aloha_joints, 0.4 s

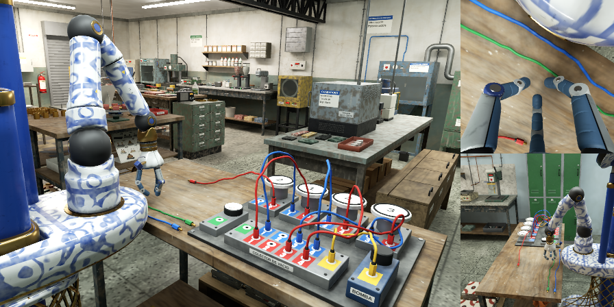R joints -69 22 -51 144 23 27 -91, 312 69 914, -1 -13 -99, 2 99 -13, 28, tips 0 -22 147, 19 11 146, -19 11 146. Torso joints 573. Base. Camera -357 -847 1363, 74 62 -26, 65 -76 3
[-1.204, 0.384, -0.896, 2.509, 0.404, 0.468, -1.587, 0.20, 0.000, -0.022, 0.147, 0.019, 0.011, 0.146, -0.019, 0.011, 0.146, 0.573, 0.000, 0.000, 0.000]

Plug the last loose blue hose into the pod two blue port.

[-1.166, 0.399, -0.848, 2.512, 0.442, 0.448, -1.613, 0.20, 0.000, -0.022, 0.147, 0.019, 0.011, 0.147, -0.019, 0.012, 0.147, 0.573, 0.000, 0.000, 0.000]
